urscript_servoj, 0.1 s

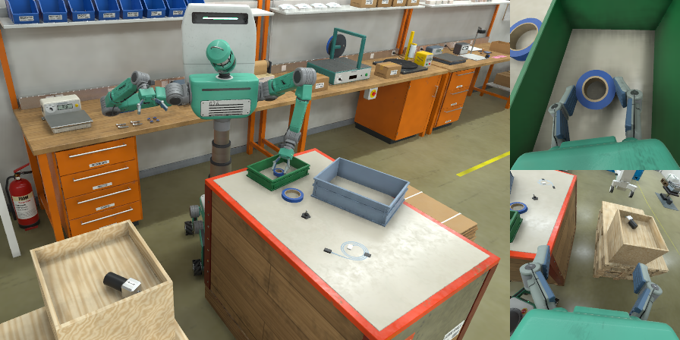R joints 152 106 73 142 88 74 26, 373 -426 1264, 84 22 -50, 26 -96 2, 116. L joints 126 14 -1 127 131 -42 -8, 470 231 925, 53 -50 -69, -68 -73 0, 59. Torso joints 377. Base. Camera 2310 -496 2041, -83 26 -50, 27 96 6
servoj([2.6466, 1.8541, 1.2677, 2.4786, 1.5383, 1.2868, 0.4530]) # right
rq_move(0) # right
servoj([2.1967, 0.2380, -0.0234, 2.2156, 2.2858, -0.7414, -0.1416]) # left
rq_move(126) # left
set_torso([0.377])
set_base([0.000, 0.000, 0.0000])

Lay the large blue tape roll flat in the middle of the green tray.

servoj([2.6468, 1.8557, 1.2684, 2.4788, 1.5388, 1.2874, 0.4518]) # right
servoj([2.1644, 0.2327, -0.0187, 2.1991, 2.2954, -0.7556, -0.1512]) # left
rq_move(81) # left
set_base([0.000, 0.000, -0.0001])
